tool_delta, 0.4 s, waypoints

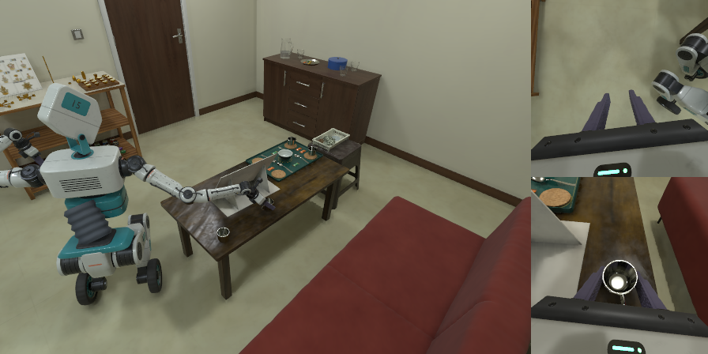R 46 1213 1371, 53 77 36, 56 0 -83, 66. L -1272 1026 1458, 14 97 22, 84 0 -54, 45. Base. Camera 1245, 1 59 81, 100 -2 0

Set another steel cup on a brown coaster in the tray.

R515500482500500500490 B500500500
